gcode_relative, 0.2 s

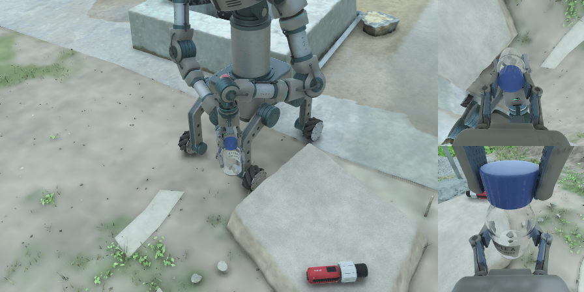R 401 242 292, 55 78 -30, 82 -58 1, 69. L 397 234 382, -1 1 -100, 67 -74 -2, 46. Base. Camera 1340 1121 1421, -55 -55 -63, -68 73 -5

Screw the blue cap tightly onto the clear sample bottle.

T1 G91 G1 X0.0 Y0.0 Z0.0 A0.0 B0.0 C0.0 S59.3
T2 G91 G1 X0.0 Y0.0 Z0.0 A0.0 B0.0 C-5.5 S36.2
